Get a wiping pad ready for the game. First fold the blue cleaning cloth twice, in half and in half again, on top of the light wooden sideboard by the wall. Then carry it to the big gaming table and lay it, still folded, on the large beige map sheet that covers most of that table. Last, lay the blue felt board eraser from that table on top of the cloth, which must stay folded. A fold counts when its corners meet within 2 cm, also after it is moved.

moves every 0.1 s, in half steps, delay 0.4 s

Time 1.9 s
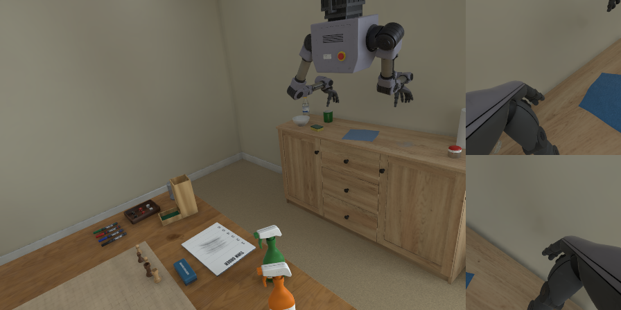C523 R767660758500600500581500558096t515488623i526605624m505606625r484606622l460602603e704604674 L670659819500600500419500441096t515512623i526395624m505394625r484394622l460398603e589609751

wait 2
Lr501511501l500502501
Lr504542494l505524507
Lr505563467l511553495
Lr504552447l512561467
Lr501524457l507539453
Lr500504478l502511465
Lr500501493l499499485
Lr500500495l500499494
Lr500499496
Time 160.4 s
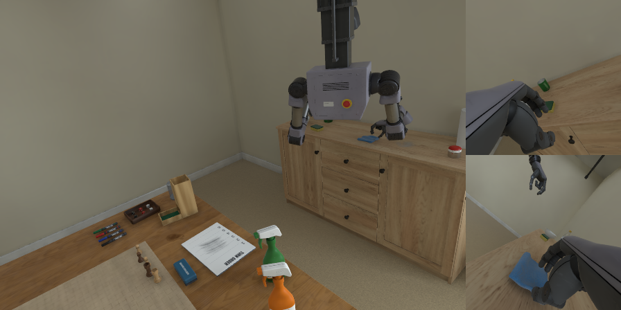C523 R721706741472590534442456569037t514521624i523572625m505572626r489540566l473538559e704665645 L620659776518598513453520414035t515478624i523428625m505428625r489460566l473462559e574670694

hold
hold
R496506500t500499500i500499500m500497499
Rt500502500i500496500m500494499
Rt500502501
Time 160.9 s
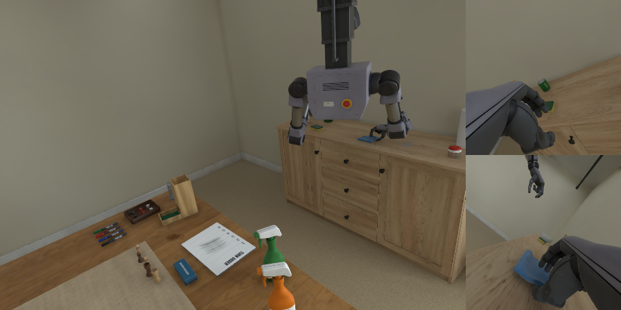C523 R720712743467585540445448565034t515524624i523572625m505572626r489540566l473538559e706663646 L620659776518598513453520414035t515478624i523428625m505428625r489460566l473462559e574670694

Rt500502501i500496500m500496500
R498502500t500502500i500496500m500496500
Rt500503500i500496500m500496500
Rt500503500i500496500m500496500
Ri500496500m500496500
Rt500503500i500496500m500496500
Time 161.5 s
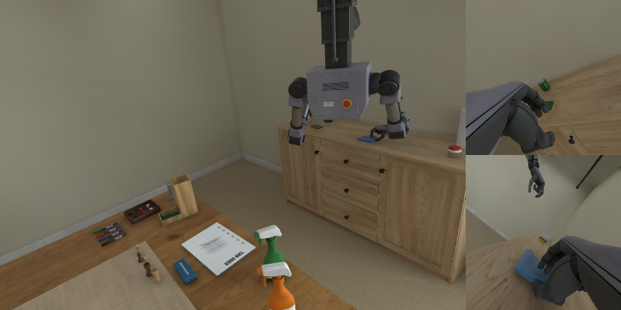C523 R719712743467585540445448565025t515528624i522568625m505566625r489540566l473538559e706663646 L620659776518598513453520414035t515478624i523428625m505428625r489460566l473462559e574670694

Rt500503500i500496500m500496500
Rt500504500i500496500m500496500
Ri500496500m500496500
Rt500504500i500495500m500496500
Rt500504500i500495500m500496500
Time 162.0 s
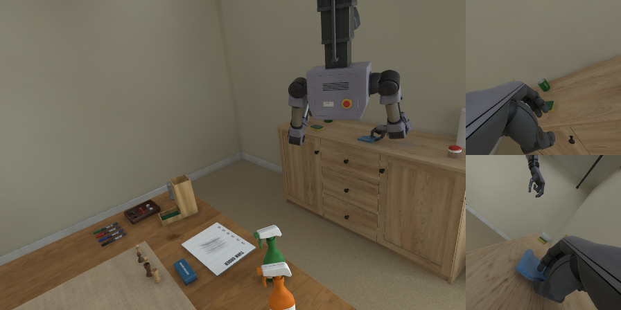C523 R719712743467585540445448566015t515531624i522562625m505560625r489540566l473538559e706663646 L620659776518598513453520414035t515478624i523428625m505428625r489460566l473462559e574670694

Rt500504500i500495500m500496500
Rt500504500i500495500m500495500
Rt500504500i499495500m500495500
Rt500505500i499494499m500495500
Rt500507499i499493498m500495499
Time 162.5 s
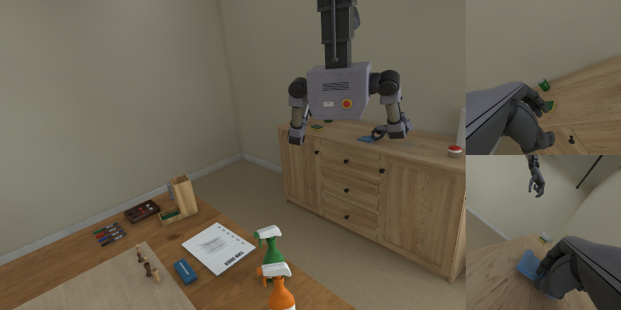C523 R719712743467585540445448566003t515537624i521556625m505554625r489540566l473538559e706663646 L620659776518598513453520414035t515478624i523428625m505428625r489460566l473462559e574670694

Rt501509497m500495498
Rt502522491i499487495m500490494r500500498l500500498
Rt504533484i498482492m500484490r500500497
R498496502t505537482i498480491m500483489l500500497
R491476511496500496500r500500497
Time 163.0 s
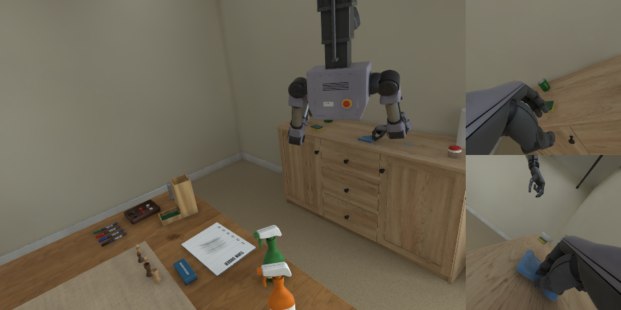C523 R719712743467585540445448566000t515537626i521552626m505550627r489540566l473538559e706663646 L620659776518598513453520414035t515478624i523428625m505428625r489460566l473462559e574670694

R480454522493500493500r500500497l500500498
R475440530491500493500l500500498
R473434532491500491500r500500497l500500498
R471422534487500489500l500500498
R471414536483500487500r500501497l500501498
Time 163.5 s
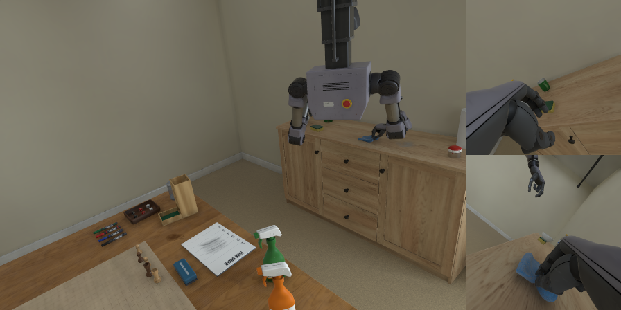C523 R718709744468587539444450566000t515539625i521551626m505549625r489540562l473538556e705664647 L620659776518598513453520414035t515478624i523428625m505428625r489460566l473462559e574670694

R475406532479500482500l500501498
R482404523477502482500r500501498l500501498
R498426500485514491500r500501499
R514454479492528499500r500501499l500501499
R525474460496536502500r500501499
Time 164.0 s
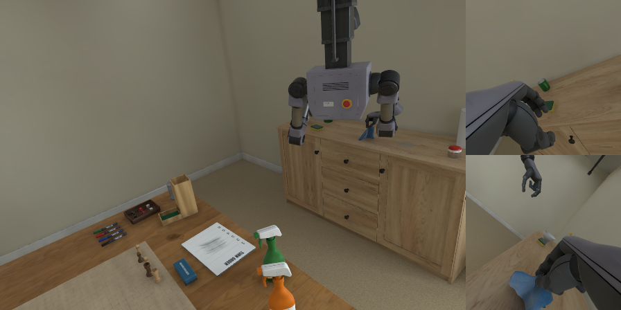C523 R711689753478594527440465572000t515539625i521551626m505548625r488541558l473538553e696662656 L620659776518598513453520414035t515478624i523428625m505428625r489460566l473462559e574670694

R532480452498536504500l500501499
R536480451500536504500
R540480449498536502500
R539482447498536502500
R538482449498534504500
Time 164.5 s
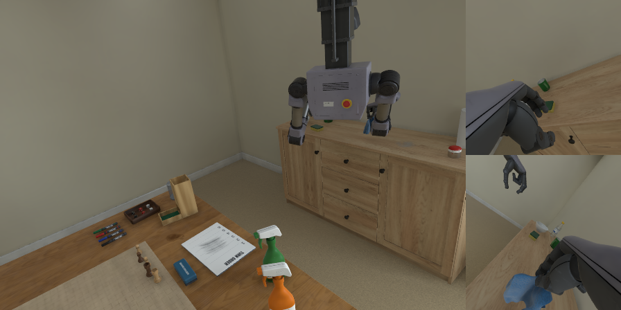C523 R714674749487597521456475586000t515539625i521551626m505548625r488543556l472539551e689661660 L620659776518598513453520414035t515478624i523428625m505428625r489460566l473462559e574670694

R538482451498534504500
R538480449498536502500
R536482449498538502500
R536482449498536504500
R538482451498536504500
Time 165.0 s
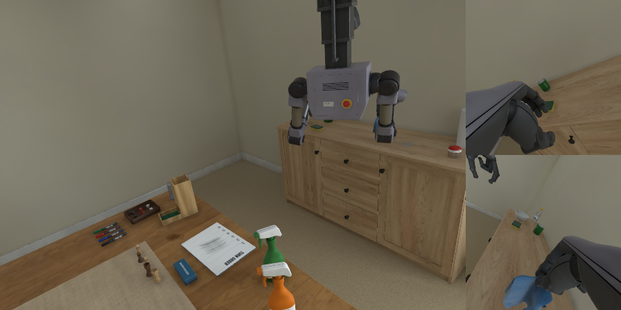C523 R724669735491597523487476596000t515539625i521551626m505548625r488543556l472540551e690667647 L620659776518598513453520414035t515478624i523428625m505428625r489460566l473462559e574670694

R538480451498536502500
R536482451496534502500
R538482449496534502500
R534484457498530502500
R525486466498524502500
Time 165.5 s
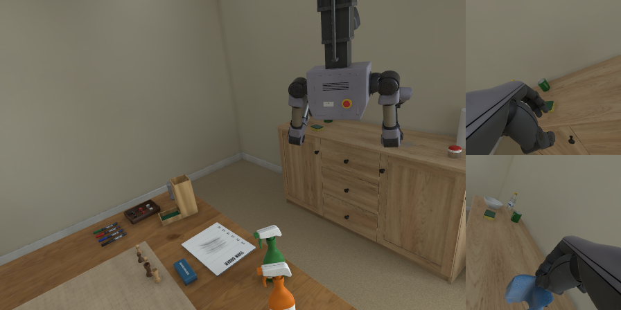C523 R735663721497597524521477595000t515539625i521551626m505548625r488543556l472540551e694670636 L620659776518598513453520414035t515478624i523428625m505428625r489460566l473462559e574670694

R513492483500514502500
hold
hold
R500500500498500500500
R500500500
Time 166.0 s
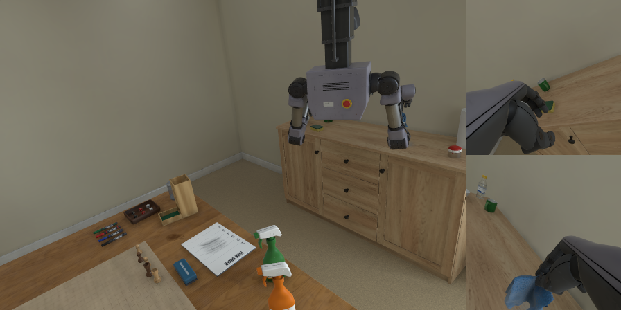C523 R743659710501597522546480587000t515539625i521551626m505548625r488543556l472540551e699670627 L620659776518598513453520414035t515478624i523428625m505428625r489460566l473462559e574670694

hold
hold
hold
hold
hold
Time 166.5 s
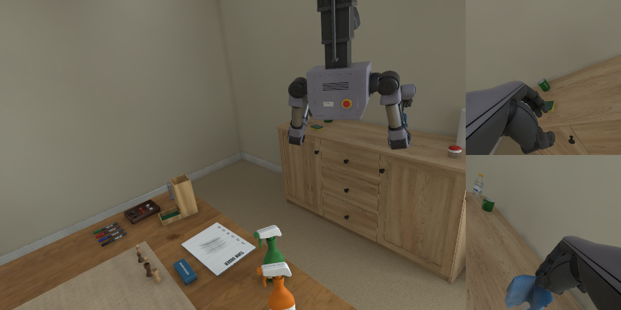C523 R743659710501598522547480586000t515539625i521551626m505548625r488543556l472540551e700670627 L620659776518598513453520414035t515478624i523428625m505428625r489460566l473462559e574670694

hold
hold
hold
hold
hold
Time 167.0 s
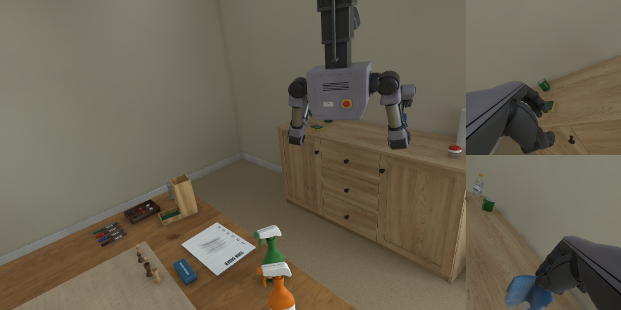C523 R743659710501598522547480586000t515539625i521551626m505548625r488543556l472540551e699670627 L620659776518598513453520414035t515478624i523428625m505428625r489460566l473462559e574670694

hold
R488508519504490498500
R478518542508478499500
R469524558510472499500
R469522562510468499500
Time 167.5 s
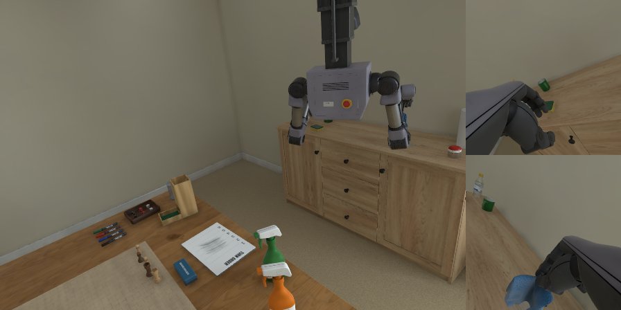C523 R743659710501598522547480586000t515539625i521551626m505548625r488543556l472540551e699670627 L620659776518598513453520414035t515478624i523428625m505428625r489460566l473462559e574670694

R467524563512466499500
R467524563512468499500
R467524563512468499500
R466524565512466499500
R469526564512466499500
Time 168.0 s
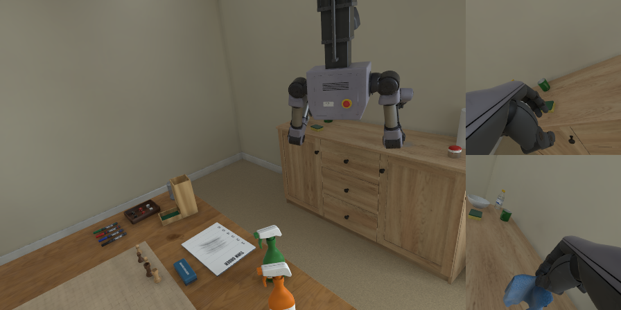C523 R736664723496596528526474593000t515539625i521551626m505548625r488543556l472540551e695671632 L620659776518598513453520414035t515478624i523428625m505428625r489460566l473462559e574670694

R469524564512468497500
R467524563512468497500
R467526563512468499500
R469524564512468499500
R469524564510466499500
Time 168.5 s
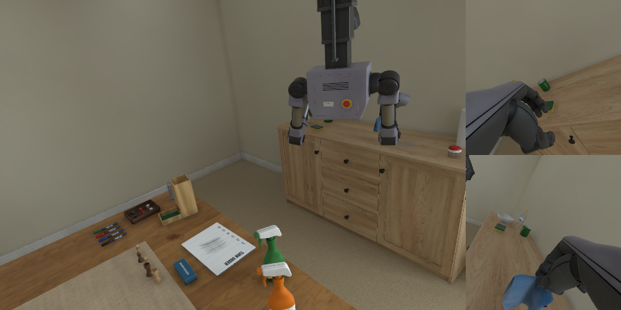C523 R727671740487593536496464593000t514539625i521551626m505548625r488543556l472540551e693669641 L620659776518598513453520414035t515478624i523428625m505428625r489460566l473462559e574670694

R466524565510466499500
R469524564512468499500
R469524562512468499500
R471524562510468497500
R476518550508476499500
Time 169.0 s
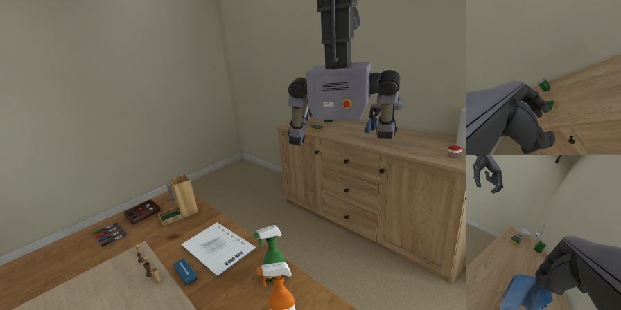C523 R718678758477589540468455583000t514539625i521551626m505548625r488543556l472540551e694664653 L620659776518598513453520414035t515478624i523428625m505428625r489460566l473462559e574670694

R483512535506482499500
R491508515
hold
hold
hold
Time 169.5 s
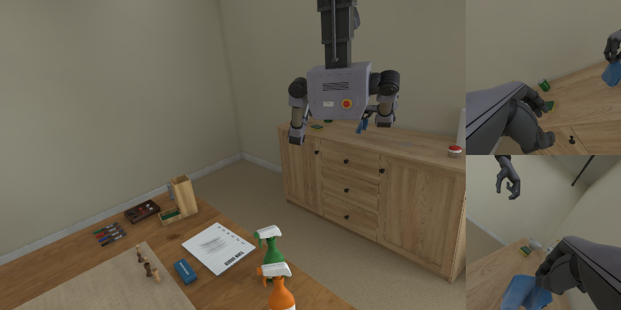C523 R710683773467585540447448567000t514539625i521550626m505548625r488543556l472540551e700653669 L620659776518598513453520414035t515478624i523428625m505428625r489460566l473462559e574670694

hold
hold
hold
hold
hold
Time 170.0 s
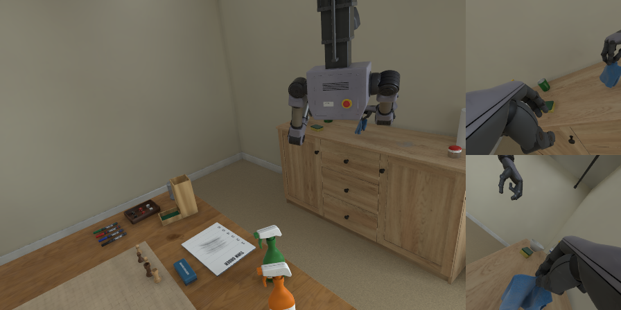C523 R709684775467585540446448566000t514539625i521550626m505548625r488543556l472540551e700650672 L620659776518598513453520414035t515478624i523428625m505428625r489460566l473462559e574670694

R502500500500500502500
R510498505497508512500
R519498510494516522500
R523498510492520527500
R525498510490520529500
